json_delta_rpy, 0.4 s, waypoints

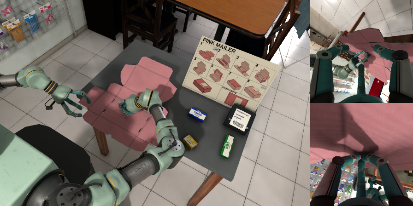R 559 11 819, 0 64 -77, -99 11 9, 4, tips 0 -12 147, 6 4 145, -10 6 147. L 411 143 883, 23 -71 -66, 17 70 -69, 66, tips 0 41 147, 36 -21 146, -36 -21 146. Base. Camera 30 -412 1753, 55 26 -80, 51 -86 7

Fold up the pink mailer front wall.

{"right": {"position": {"x": -1.8, "y": -1.7, "z": -16.5}, "rotation": {"roll": -0.7, "pitch": 0.4, "yaw": -0.1}, "grip": 0.25, "thumb": {"thumb_x": 0.0, "thumb_y": -2.9, "thumb_z": 0.9}, "index": {"index_x": 43.5, "index_y": 10.0, "index_z": 8.0}, "middle": {"middle_x": 0.8, "middle_y": 0.1, "middle_z": -0.4}}, "left": {"position": {"x": -51.9, "y": -74.5, "z": -38.4}, "rotation": {"roll": 0.8, "pitch": -1.7, "yaw": 2.8}, "thumb": {"thumb_x": 0.0, "thumb_y": -0.2, "thumb_z": -0.3}, "index": {"index_x": 0.0, "index_y": 0.1, "index_z": 0.1}, "middle": {"middle_x": -0.2, "middle_y": -0.2, "middle_z": 0.0}}, "base": {"forward": 0.0, "left": 0.1, "turn_left": 0.0}}
